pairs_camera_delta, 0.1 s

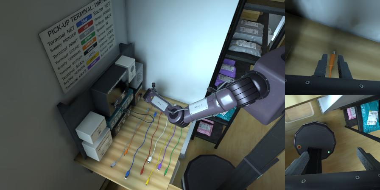R 507 91 1290, 13 60 79, 61 -67 41, 110. L 85 35 1451, 10 15 98, 98 14 -12, 23. Base. Camera 1110, 0 -69 -73

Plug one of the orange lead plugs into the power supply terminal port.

R: position x=+0 y=+0 z=+0 | L: position x=+0 y=+6 z=+7 grip=-2 | base forward=+0 left=+0 turn_left=+0.0
